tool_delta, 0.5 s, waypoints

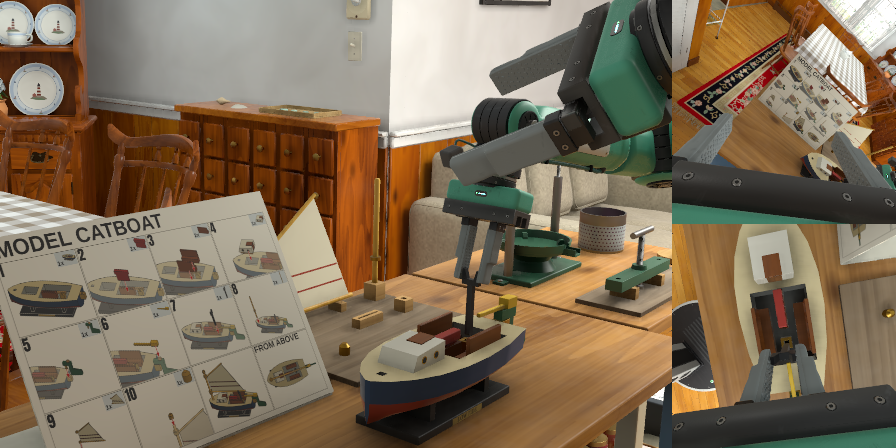R 192 355 1250, -20 95 -24, -77 0 64, 25. L 111 77 668, -75 43 51, 33 -42 84, 110. Camera 527, 0 23 97, 100 -2 0

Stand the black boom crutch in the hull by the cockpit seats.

R499500514500499501475 L500500500501501499500
